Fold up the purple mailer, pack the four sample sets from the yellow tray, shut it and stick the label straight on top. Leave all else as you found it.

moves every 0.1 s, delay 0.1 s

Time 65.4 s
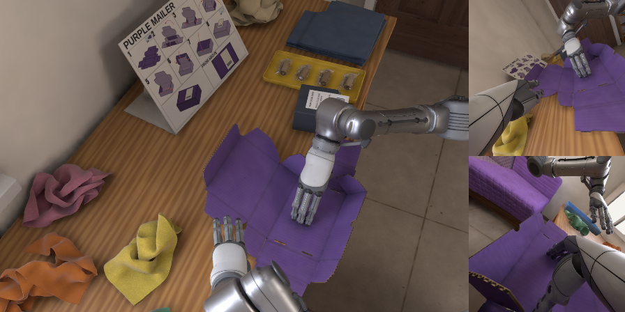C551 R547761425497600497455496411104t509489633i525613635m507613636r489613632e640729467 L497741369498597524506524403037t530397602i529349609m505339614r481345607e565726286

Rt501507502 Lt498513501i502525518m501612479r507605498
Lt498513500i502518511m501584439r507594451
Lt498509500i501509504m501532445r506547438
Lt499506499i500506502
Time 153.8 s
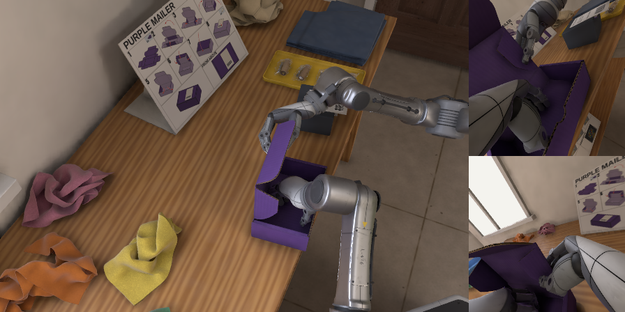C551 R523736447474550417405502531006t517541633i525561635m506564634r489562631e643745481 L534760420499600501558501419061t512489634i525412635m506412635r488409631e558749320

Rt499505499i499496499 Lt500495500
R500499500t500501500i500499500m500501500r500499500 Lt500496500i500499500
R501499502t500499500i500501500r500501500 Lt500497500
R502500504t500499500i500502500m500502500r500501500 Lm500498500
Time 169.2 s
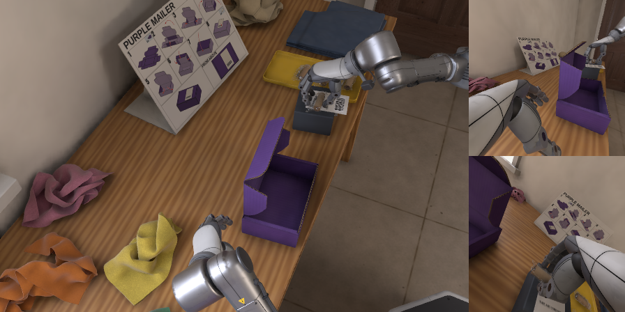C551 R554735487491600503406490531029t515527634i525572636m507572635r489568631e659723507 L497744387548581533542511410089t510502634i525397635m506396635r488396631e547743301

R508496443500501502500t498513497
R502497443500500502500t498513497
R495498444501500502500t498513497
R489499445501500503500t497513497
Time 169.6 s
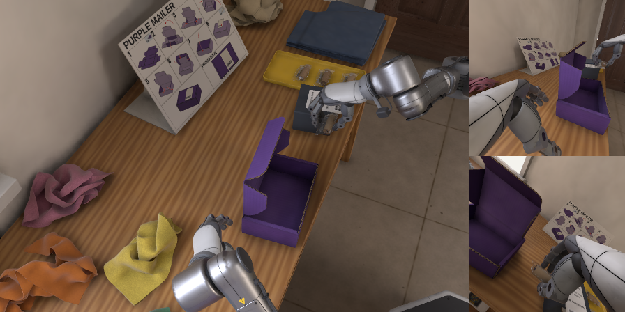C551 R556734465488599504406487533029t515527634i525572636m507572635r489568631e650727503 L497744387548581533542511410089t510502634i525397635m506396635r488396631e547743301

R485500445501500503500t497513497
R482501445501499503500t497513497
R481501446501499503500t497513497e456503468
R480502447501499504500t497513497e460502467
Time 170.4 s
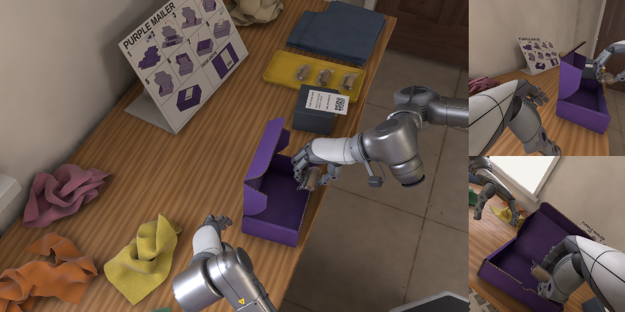C551 R540735423477597508409476532029t515527634i525572636m507572635r489568631e616732479 L497744387548581533542511410089t510502634i525397635m506396635r488396631e547743301

R460521481504500513500t497513497
R466526488502499509500t497513497
R474532497500499502500t497513497e501509492
R483536503498499498500t497513497e504509497
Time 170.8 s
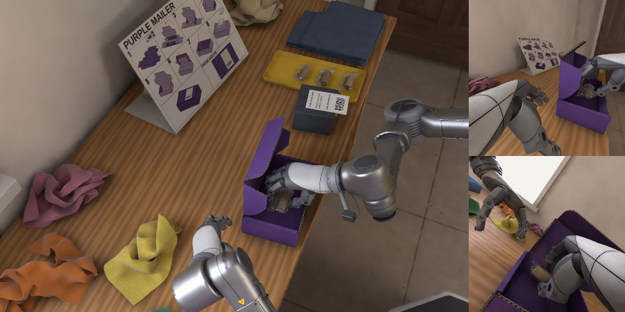C551 R523744414463592514413461530029t515527634i525572636m507572635r489568631e611735470 L497744386548581533542511410089t510502634i525397635m506396635r488396631e547743301

R488534505497500496500t497513497e505509498
R493525505498500497500t497513497e504507498
R497511504t497513497
Rt497513497
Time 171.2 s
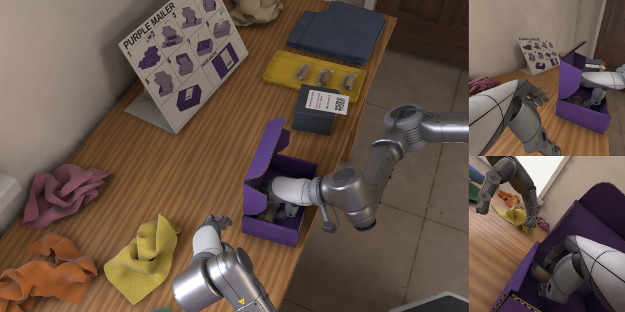C551 R517757415468594512411466531029t515527634i525572636m507572635r489568631e612738468 L497744387548581533542511410089t510502634i525397635m506396635r488396631e547743301

Rt497513497
R501499501t497513497
Rt497513497
Rt497513497
R501499502t496513497
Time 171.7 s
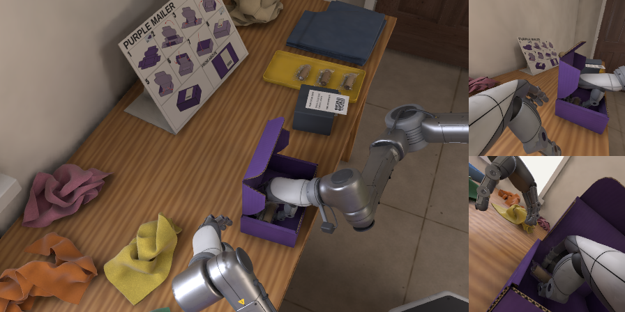C551 R517758416468594511411466531029t515527634i525572636m507572635r489568631e612739468 L497744387548581533542511410089t510502634i525397635m506396635r488396631e547743301

Rt496513497
Rt496513497
Rt496513497
Rt496513497
Rt497510498i500493498m500497499
Rt499503500i500498500m500499500r500499500
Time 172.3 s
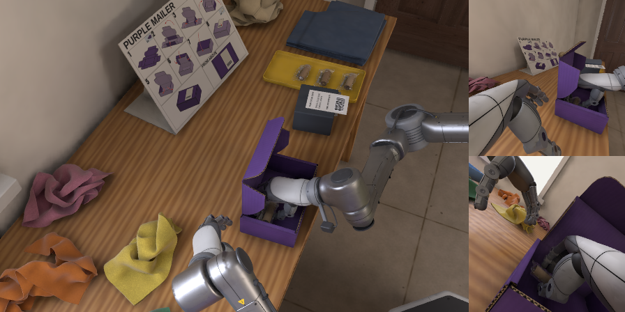C551 R516758416468594511411466531029t515527634i525572636m507572635r489568631e612739469 L497744387548581533542511410089t510502634i525397635m506396635r488396631e547743301

Rt500499500i500501500m500501500r500501500
hold
Ri500501500m500501500r500502500
Rt500499500i500501500m500501500
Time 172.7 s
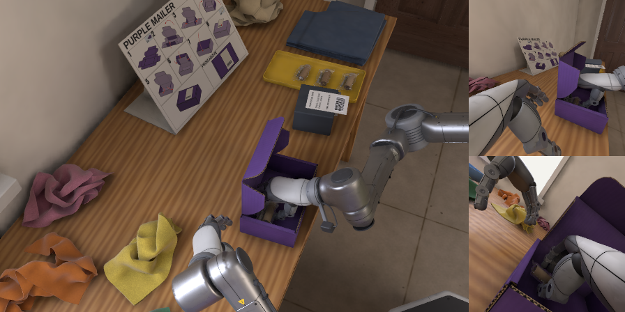C551 R517758416468594511411466531032t514525634i525574636m507573635r489568631e612739469 L497744387548581533542511410089t510502634i525397635m506396635r488396631e547743301

Rt500497500i500503500m500503500r500503500
Rm500504500
Rt499497500
Rm500503500
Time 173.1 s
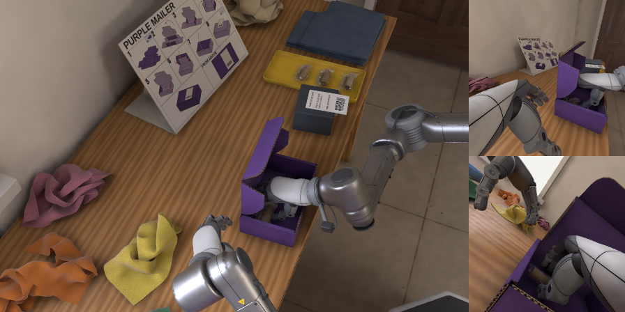C551 R517758416468594511411466531036t514524634i525577636m507576635r489571631e612739469 L497744387548581533542511410089t510502634i525397635m506396635r488396631e547743301

R502497501t500497500
R507484499501500502500
R513469497501500505500i500501500r500501500
R519460497501500505500t500497500i500505500m500504500r500507500e497490506
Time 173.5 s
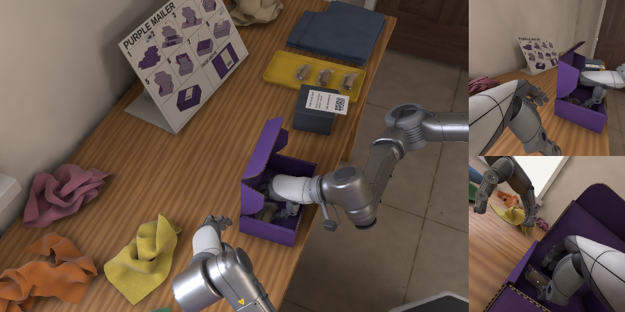C551 R518754416466593512412464531040t514521633i525577636m507578635r489572631e612738469 L497744387548581533542511410089t510502634i525397635m506396635r488396631e547743301

R525460501t500499501m500503500r500510500e498488509
R534467509499500496500e502488514
R542474518497500490500e508490519
R544479525496500487500
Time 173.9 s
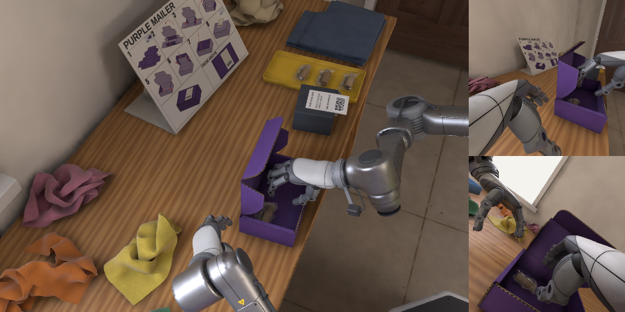C551 R529740417466593511412464531045t513520634i525582636m507581635r489581631e612734473 L497744386548581533542511410089t510502634i525397635m506396635r488396631e547743301

R542483531497500487500
R535489540498500490500
R528494548498500493500
R524497553499500495500e541494536
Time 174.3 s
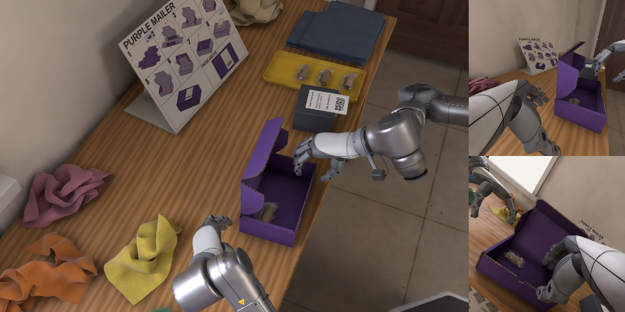C551 R545734431480598507408478532045t514520634i525582636m507581635r489582631e620732483 L497744386548581533542511410089t510502634i525397635m506396635r488396631e547744301

R522498554499500496500e544491535
R522497555499500496500
R521498555499501496500
R518498555499500496500t499497500i499503500m500504500r500504500
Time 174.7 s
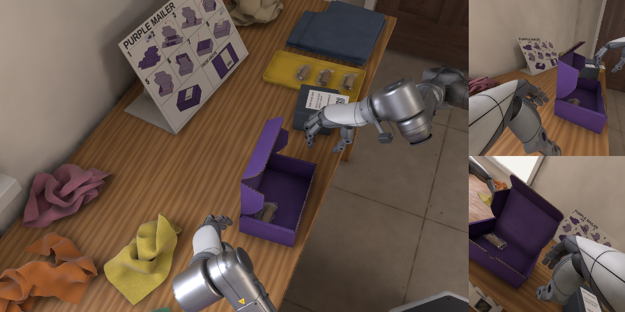C551 R554733453485599505407484532045t514520634i525582636m507581635r489582631e638730497 L497744387548581533542511410089t510502634i525397635m506396635r488396631e547743301

R513499554499500497500t499496500i499504500m500505500
R507500556500500497500
R503502557500500497500
R500502557500499498500
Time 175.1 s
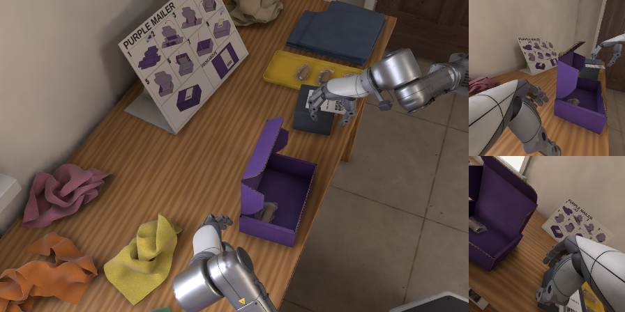C551 R559734475490599503406490532053t513516634i524585636m507586635r489586631e656726505 L497744387548581533542511410089t510502634i525397635m506396635r488396631e547743301

R499501557499499499500
R499501558500499499500
R499501558500499498500
R499502557500499498500
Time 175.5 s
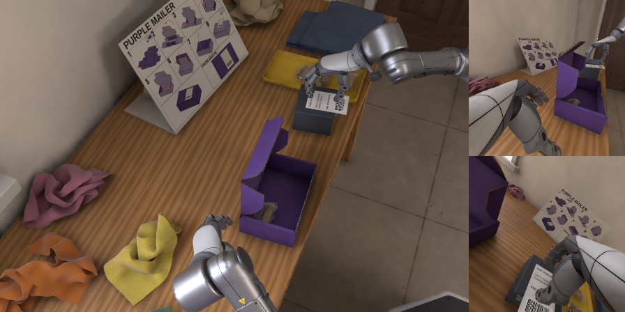C551 R559735499493600502405493530053t513516634i524586636m507586635r489586631e666721509 L497744387548581533542511410089t510502634i525397635m506396635r488396631e547743301

R498502556500500498500
R498501557500500499500
R498501557500499499500
R499501556500499498500
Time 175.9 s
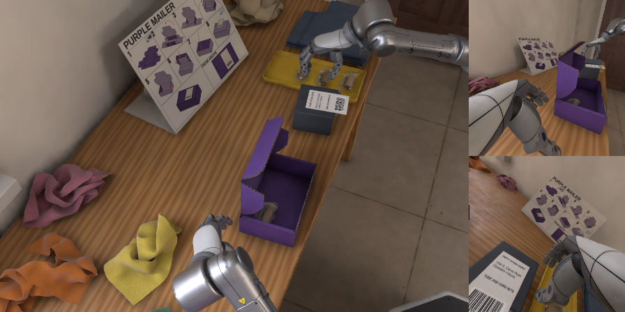C551 R558736523496600500404496529053t513516634i524586636m507586635r489586631e668716511 L497744387548581533542511410089t510502634i525397635m506396635r488396631e547743301

R499502556500499498500
R498501556500499498500
R498502552
R499501532501500499500
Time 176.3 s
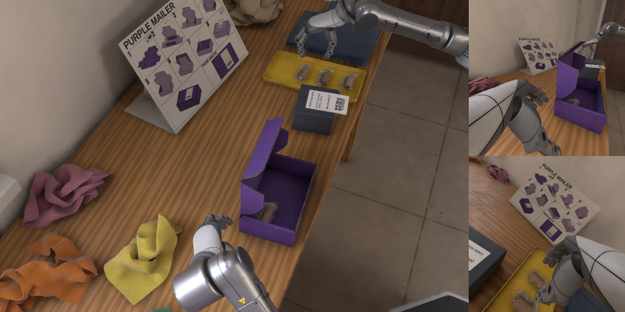C551 R558737546499600499404500527053t513516634i524586636m507586635r489586631e664711512 L497744387548581533542511410089t510502634i525397635m506396635r488396631e547743301

R500499511
hold
R501498498
hold
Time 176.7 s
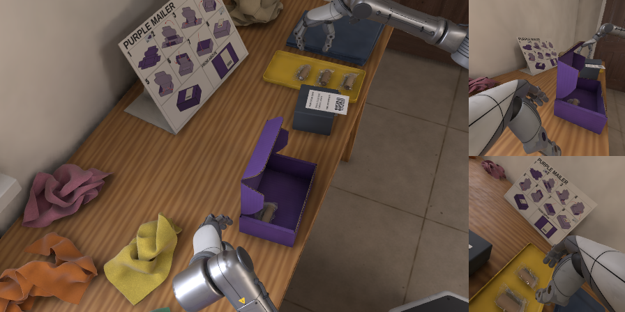C551 R558737552500600499404500527053t513516634i524586636m507586635r489586631e660709512 L497744387548581533542511410089t510502634i525397635m506396635r488396631e547743301

hold
R500499498
R499499498
R500499498
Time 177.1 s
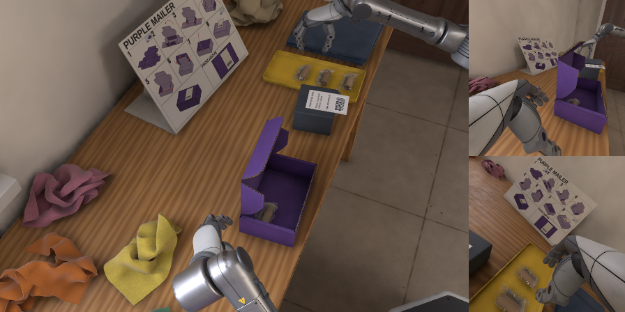C551 R558737552500600500404500527053t513516634i524586636m507586635r489586631e660709511 L497744387548581533542511410089t510502634i525397635m506396635r488396631e547743301

hold
hold
hold
R495508496500503500500t500501500i500498500m500498500r500499500
R489517494500505500500
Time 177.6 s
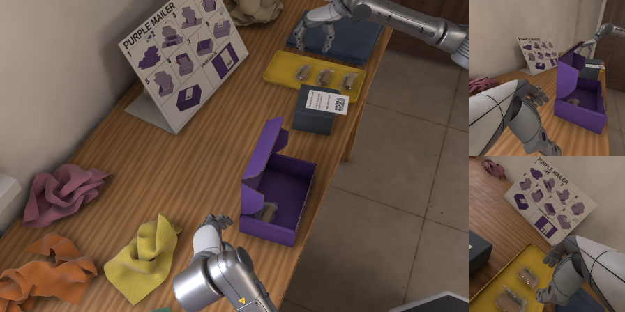C551 R558738552500600500404500528053t513516634i524586636m507586635r489586631e660709511 L497744387548581533542511410089t510502634i525397635m506396635r488396631e547743301

R485523492500506500500
R486523493501506500500
R492525495501504500500
R497527497
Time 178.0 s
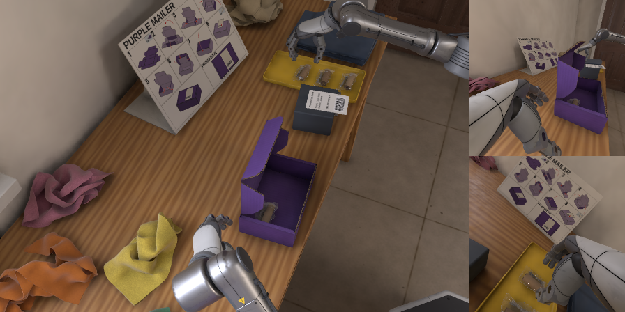C551 R552747549500600500407500536051t513517634i524584636m507584635r489585631e656714509 L497744387548581533542511410089t510502634i525397635m506396635r488396631e547743301

R500526498
R501523499
R501516499
R501510499
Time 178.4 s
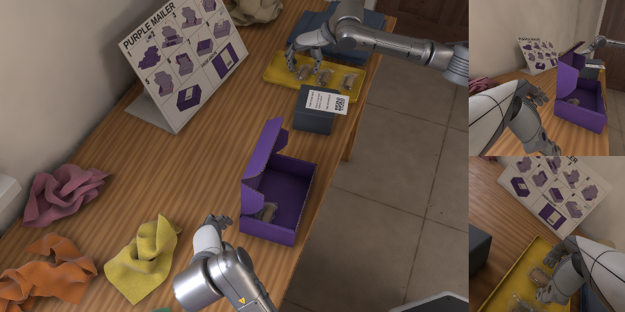C551 R551758549500600500407500536051t513517634i524584636m507584635r489585631e656720508 L497744387548581533542511410089t510502634i525397635m506396635r488396631e547743301

R501505499
hold
hold
Rt500502500i501497500m500498500r500498500
Rt501505500i501493500m500495500r500495500
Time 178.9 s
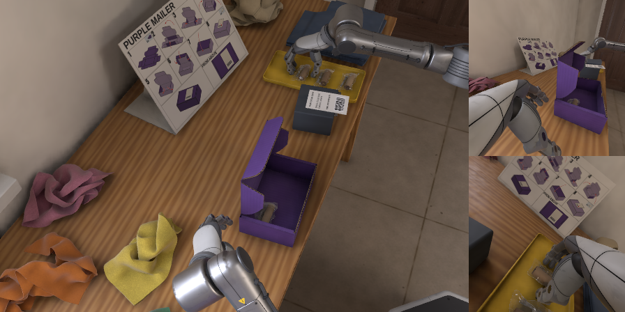C551 R551760549500600500407500536050t513517634i524584636m507584635r489585631e656721507 L497744387548581533542511410089t510502634i525397635m506396635r488396631e547743301

Rt501505500m500495500
Rt501505500i500493500m500495500r500495500
Rt501505500i499492499m500495500r500495500
Rt501505500i499492499m500495500r500495500
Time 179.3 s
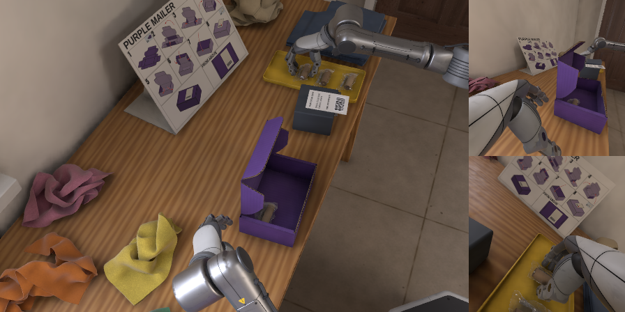C551 R551760549500600500407500536038t514523635i525576636m507577635r489579631e656721507 L497744387548581533542511410089t510502634i525397635m506396635r488396631e547743301

Rt501505500i500493500m500495500r500495500
Rt500501500i500499500m500495500r500495500
Rt500504499i500498499m500499499r500495500
Rt501510498i499495498m500499499r500494500
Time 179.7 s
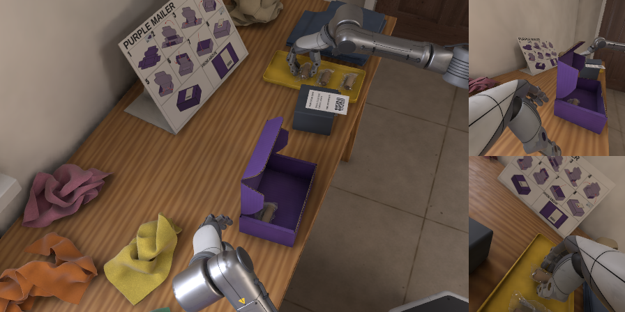C551 R551760549500600500407500536032t514524635i525572636m507573636r489572631e656721507 L497744387548581533542511410089t510502634i525397635m506396635r488396631e547743301

Rt502516497i499492498m500498499r500499500
Rt501517496i499491498m500496499r500498499
Rt501516496r500497499
Rt501515497i499490498m499495499
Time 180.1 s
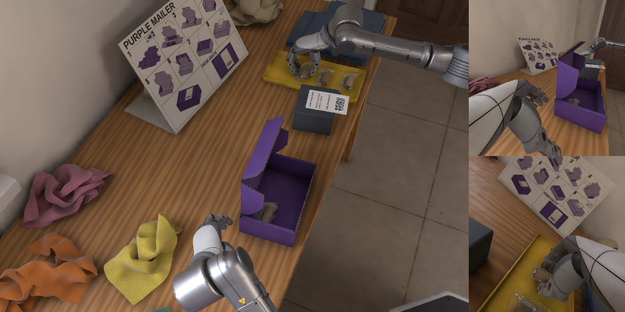C551 R551760549500600500407500536029t515527634i525571636m507573635r489572632e656721507 L497744387548581533542511410089t510502634i525397635m506396635r488396631e547743301

Rt501514497i499490497
Rt501514497
Rt501514496
R501499499t501515496
